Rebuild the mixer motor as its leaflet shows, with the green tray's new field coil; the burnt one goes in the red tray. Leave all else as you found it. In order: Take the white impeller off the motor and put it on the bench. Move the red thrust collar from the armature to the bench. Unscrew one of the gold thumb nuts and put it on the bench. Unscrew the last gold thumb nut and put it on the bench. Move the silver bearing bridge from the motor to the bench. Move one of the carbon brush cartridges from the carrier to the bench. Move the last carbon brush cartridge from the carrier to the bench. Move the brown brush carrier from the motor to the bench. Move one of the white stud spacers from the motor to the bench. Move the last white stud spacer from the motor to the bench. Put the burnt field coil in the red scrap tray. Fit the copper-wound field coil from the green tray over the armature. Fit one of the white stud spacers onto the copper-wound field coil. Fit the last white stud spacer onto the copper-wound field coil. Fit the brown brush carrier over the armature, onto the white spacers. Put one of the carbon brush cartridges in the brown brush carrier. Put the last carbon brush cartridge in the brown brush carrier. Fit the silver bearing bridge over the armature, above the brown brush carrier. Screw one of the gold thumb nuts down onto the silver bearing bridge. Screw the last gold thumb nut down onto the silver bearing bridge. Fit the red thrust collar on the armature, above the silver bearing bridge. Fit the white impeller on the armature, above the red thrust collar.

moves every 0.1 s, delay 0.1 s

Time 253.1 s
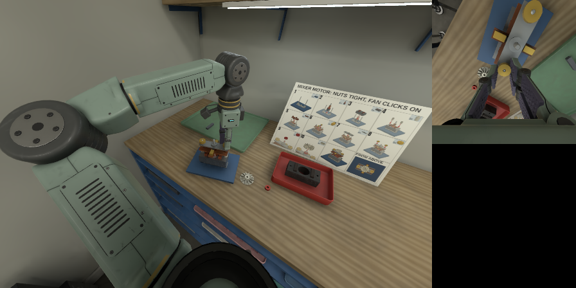C542 R512584345500600500497500600022e440537293 E503542

R500501500500560500500
R500501500500559500500e499516508
R500501500500560500500e500509504
R500501500500559500500e499502500
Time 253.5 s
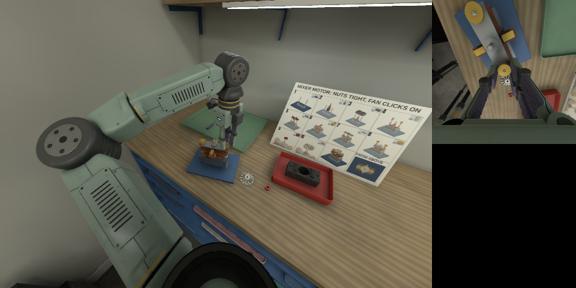C542 R512584345500600500575500566022e439546298 E503542

R500501500500559500500e500500500
R500501500500559500500e500500500
R500501500500559500500e500500500
R500501500500558500500e501502502
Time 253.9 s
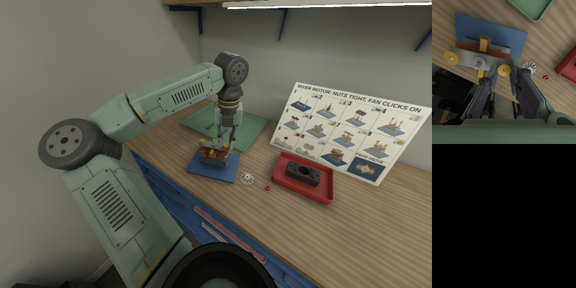C542 R512584345500600500598500483022e438547298 E503542

R500501500500560500500e501499500
R500501500500560500500e501501501
R500501500500559501500e501499501
R500501500500560501500e501499501
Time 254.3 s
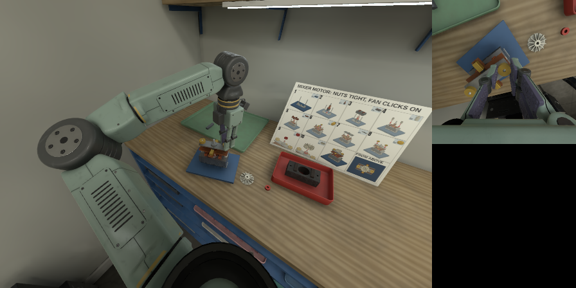C542 R512584345501600500550500414022e438547298 E503542

R500501500500559500500e500502501
R500501500500560500500e500499499
R500501500500560500500e500502501
R500501500500558500500e500500500
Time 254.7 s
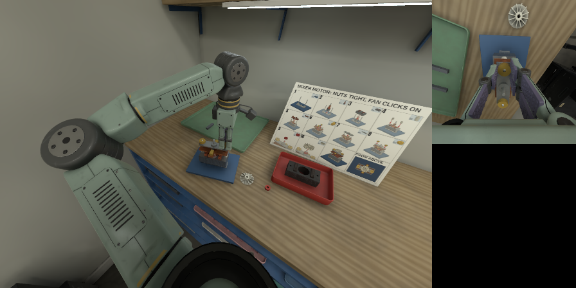C542 R512584345500600500464500407022e439547298 E503542

R500501500500558500500e500500500
R500501499500559500500e500499499
R500501499500560500500e500498499
R500501499500559500500e500502501
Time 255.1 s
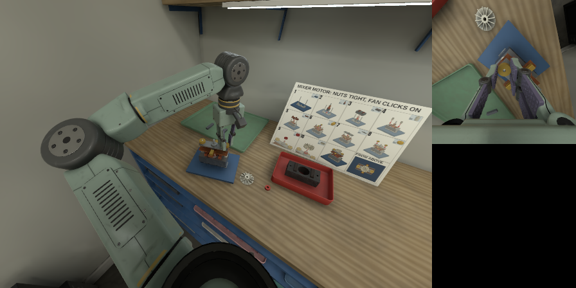C542 R512584345500600500405500468022e439547298 E503542

R500501500500559500500e499503501
R500501500500560500500e500504502
R500501500500556500500
R500501500500536500500
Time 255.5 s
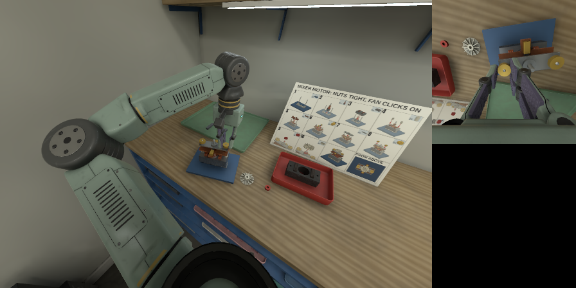C542 R512584345500600500414500552022e439548299 E503542

hold
R500501500500502500500
hold
hold
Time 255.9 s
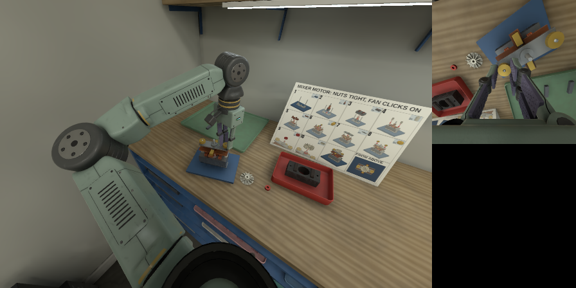C542 R512584345500600500435500576022e439551301 E503542

R500501500500475500514
R500501500500450500509e499478488
R500500500500440500500
R500499500500439500500
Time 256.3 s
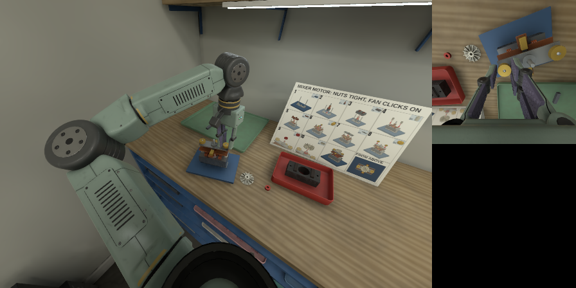C542 R512585345500600500413500549029e439547298 E503542

R500499501500440500500e502481489
R499499501501440500500e501489493
R500499500501439500500e499500499
R500500500500439499500e499500499
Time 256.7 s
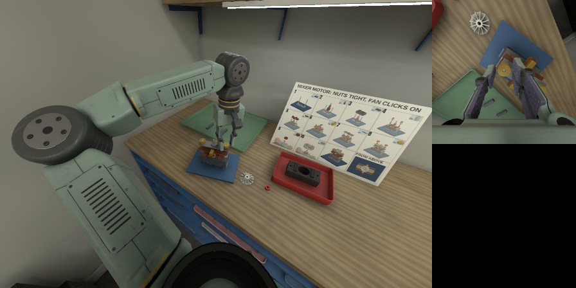C542 R512584345500600500407500462031e440538294 E503542

R500500500500441499500e500499499
R500500500500440500500e500502501
R500500500500440500500e500503502
R500500500500440500500e500500500
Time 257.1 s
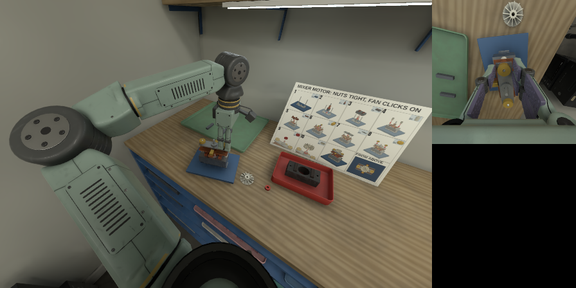C542 R512584345500600500472500404031e439539294 E503542

R500499500500441500500e500500500
R500500500500439500500e500499499
R499500500500441500500e500499499
R499500500500441500500e499501500
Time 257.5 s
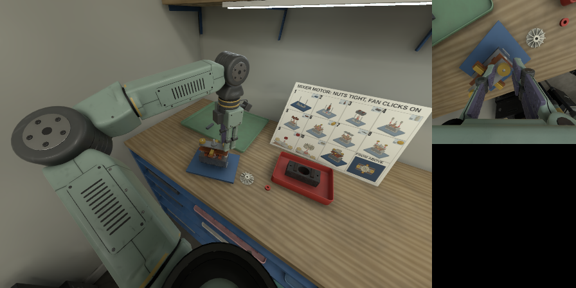C542 R512584345500600500558500419031e439539294 E503542

R500500500500440500500e500498499
R500500500500440500500e500500500
R500500500500441500500e499504502
R500500500500440500500e500498499
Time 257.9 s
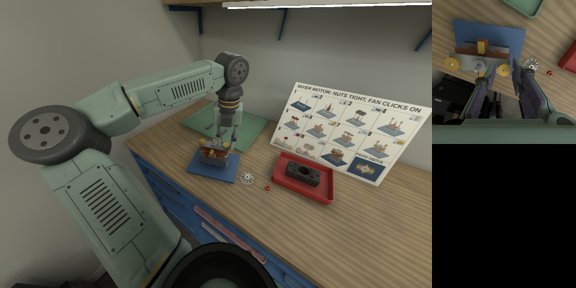C542 R512584345500600500600500494031e439538294 E503542

R500500500500440500500e500498499
R500499499500439500500e500502501
R500499500500440500500e500501500
R500500500500439500500e500501501
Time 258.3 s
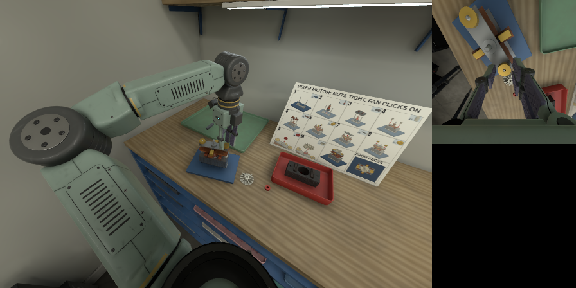C542 R512584345500600500567500574031e439539294 E503542

R501500500500439500500
R501500500500444500500e504481490
R500500500500465500500
R500500500500488500500
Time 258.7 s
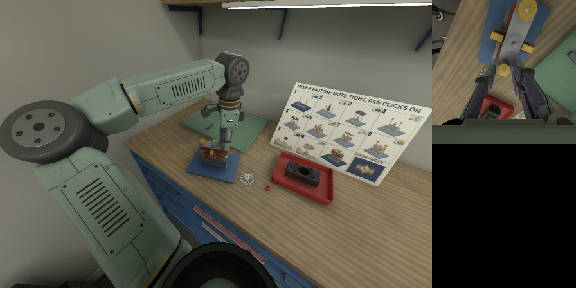C542 R512584345500600500485500599031e440535292 E503542

R500500500
hold
R500500500500500500482
R500500500500501500500
R500500500500507500500
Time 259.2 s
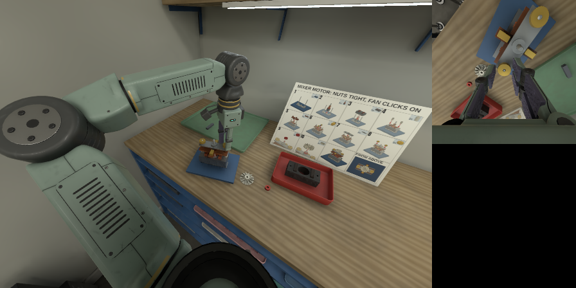C542 R512584345500600500475500597031e441533291 E503542

R500500500500526500500
R500500500500545500500
R500500500500555500500e495527514
R500500500500559500500
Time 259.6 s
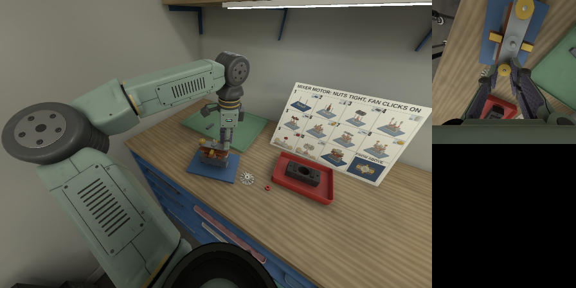C542 R512584345500600500511500599023e440538293 E503542

R500500500500560500500
R500500500500561500500e499512506
R500500500500562500500e500503501
R500500500500559500500e500502501
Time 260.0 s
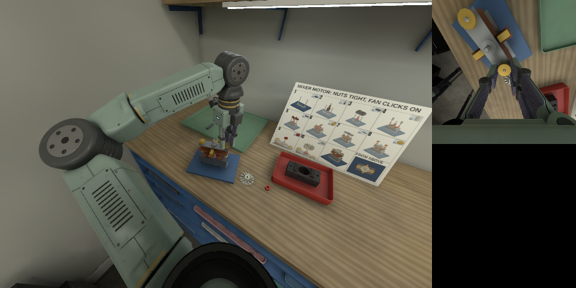C542 R512584345500600500584500554022e439547298 E503542

R500500500500560500500e500500500
R500500500500559500500e501500501
R500500500500560500500e501498500
R500500500500560500500e501500501
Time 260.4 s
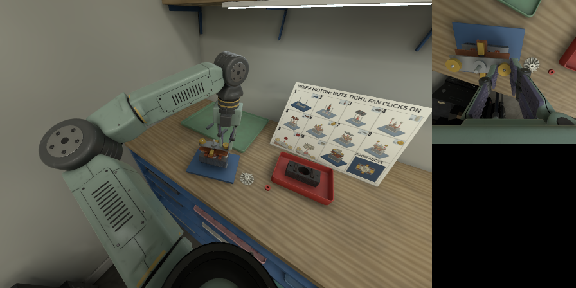C542 R512584345500600500595500468022e438547298 E503542

R500500500500561501500e501500501
R501500500500559501500e501499500
R501500500500561500500e501500501
R500500500500560500500e500499500
